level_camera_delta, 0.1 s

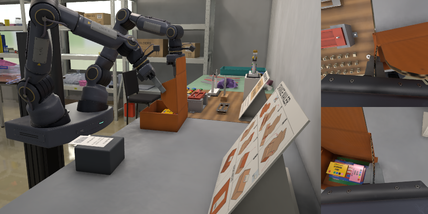R 9 195 1102, 63 78 -1, 1 -2 -100, 2. L 83 184 1351, 7 100 -2, -52 2 -85, 2. Base. Camera 1195, 0 24 97, 100 -1 0

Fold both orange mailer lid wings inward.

R496504511500518494498 L490504493496482494498 B500500500
